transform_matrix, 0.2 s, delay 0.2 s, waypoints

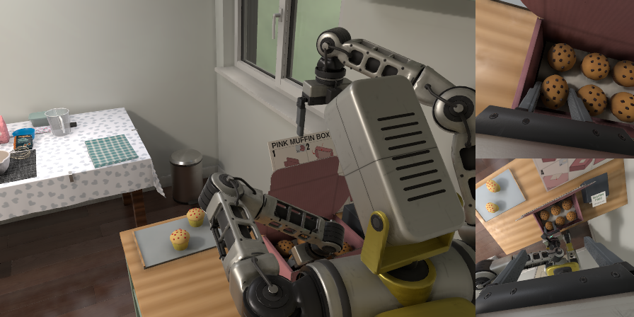R 440 -36 1327, 0 0 -100, 0 -100 0, 110. L 397 9 933, 52 11 -85, 19 -98 0, 50. Base. Camera -343 373 1711, 85 -21 -48, -23 -97 0
right matrix: 1.000 0.000 0.001 0.440 0.000 -1.000 0.000 -0.036 0.001 0.000 -1.000 1.327; gripper: 0.110
left matrix: 0.832 0.194 0.519 0.397 0.163 -0.981 0.105 0.009 0.530 -0.003 -0.848 0.933; gripper: 0.050
base: 0.000 0.000 0.000

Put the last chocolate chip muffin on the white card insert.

right matrix: 1.000 0.000 0.001 0.440 0.000 -1.000 0.000 -0.036 0.001 0.000 -1.000 1.326
left matrix: 0.834 0.190 0.519 0.398 0.160 -0.982 0.104 0.009 0.529 -0.004 -0.849 0.925; gripper: 0.048
